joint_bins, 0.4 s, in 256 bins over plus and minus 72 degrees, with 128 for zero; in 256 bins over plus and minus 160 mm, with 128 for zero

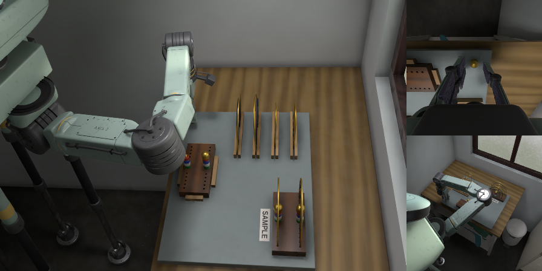R joints 7 102 -87 123 -78 86 97, 449 330 60, 0 0 -100, -33 94 0, 38. Torso joints 555. Base. Camera 1046 -574 1126, -36 57 -74, 90 43 -10

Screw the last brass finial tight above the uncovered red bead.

128 126 124 129 123 125 128 28 128 128 128 128
